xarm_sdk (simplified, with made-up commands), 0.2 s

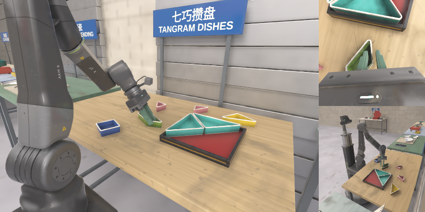R 432 -34 33, 24 -46 -86, -94 -34 -8, 20. Base. Camera -52 -435 320, 76 56 -34, 60 -80 0
arm.set_servo_cartesian([431.9, -34.5, 32.6, -174.8, -30.7, -72.7])
arm.set_gripper_position(153)
base.move(0.0, 0.0, 0.0)

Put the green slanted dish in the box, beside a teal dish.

arm.set_servo_cartesian([432.1, -34.2, 32.4, -174.3, -30.8, -72.9])
arm.set_gripper_position(0)
